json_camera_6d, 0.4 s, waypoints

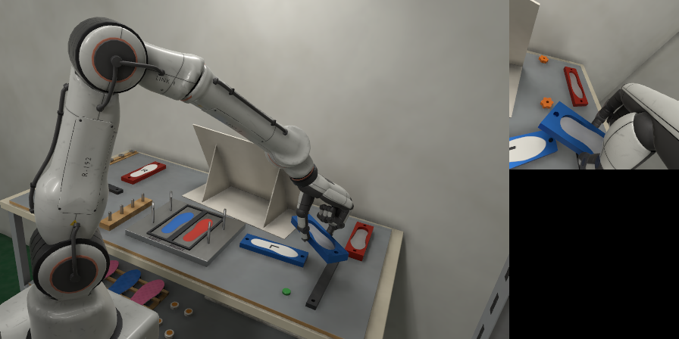R 167 165 1025, -7 91 40, 92 -10 38, 31, tips 21 31 176, 21 103 178, 9 64 89, -14 61 79, -31 60 72. Base. Camera 683, 11 -91 -39
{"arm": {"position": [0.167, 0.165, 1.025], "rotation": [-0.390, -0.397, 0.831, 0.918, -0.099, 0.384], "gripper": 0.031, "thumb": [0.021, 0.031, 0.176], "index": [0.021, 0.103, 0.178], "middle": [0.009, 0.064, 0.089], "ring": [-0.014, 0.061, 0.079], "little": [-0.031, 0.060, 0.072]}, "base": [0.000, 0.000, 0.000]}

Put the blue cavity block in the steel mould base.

{"arm": {"position": [0.101, 0.137, 1.069], "rotation": [-0.744, -0.343, 0.573, 0.662, -0.265, 0.701], "gripper": 0.016, "thumb": [0.025, 0.069, 0.165], "index": [0.027, 0.066, 0.167], "middle": [0.009, 0.064, 0.089], "ring": [-0.014, 0.062, 0.079], "little": [-0.031, 0.060, 0.072]}, "base": [0.000, 0.000, 0.000]}
